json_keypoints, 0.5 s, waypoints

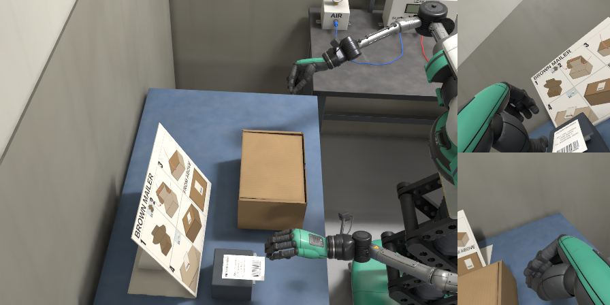R 529 -256 230, 40 68 -62, 86 -51 -1, 0, tips 14 44 123, 22 53 126, 4 50 125, -12 51 122, -27 53 109. L 575 331 162, 75 3 -66, -66 -2 -75, 37, tips 15 -21 125, 21 -73 125, 4 -73 125, -13 -73 121, -27 -75 109. Base. Camera 641 1223 1433, 5 -70 -71, -100 -7 1
{"right": {"points": [481.4, -337.2, 304.8, 520.4, -250.8, 230.5, 537.6, -261.0, 230.4], "thumb": [14.4, 43.9, 123.0], "index": [22.1, 52.7, 126.0], "middle": [4.0, 49.8, 124.9], "ring": [-12.4, 51.2, 121.6], "little": [-27.2, 53.0, 108.7]}, "left": {"points": [484.7, 326.5, 241.3, 555.9, 329.9, 140.8, 593.3, 331.1, 183.2], "thumb": [15.2, -21.1, 124.5], "index": [20.7, -72.6, 125.2], "middle": [3.9, -72.6, 125.4], "ring": [-12.7, -73.0, 121.4], "little": [-27.4, -75.4, 109.2]}, "base": [0.0, 0.0, 0.000]}

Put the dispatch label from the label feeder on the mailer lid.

{"right": {"points": [481.5, -337.3, 304.7, 520.5, -250.9, 230.4, 537.7, -261.1, 230.3], "thumb": [14.9, 45.2, 122.2], "index": [21.8, 51.1, 125.5], "middle": [4.1, 49.6, 124.8], "ring": [-12.4, 51.2, 121.7], "little": [-27.1, 52.9, 108.7]}, "left": {"points": [476.4, 327.7, 136.1, 573.3, 329.5, 60.2, 596.6, 329.6, 109.6], "thumb": [15.2, -22.1, 124.5], "index": [20.7, -71.6, 125.2], "middle": [3.9, -71.6, 125.4], "ring": [-12.7, -72.0, 121.4], "little": [-27.4, -74.4, 109.2]}, "base": [-0.1, 0.2, 0.000]}
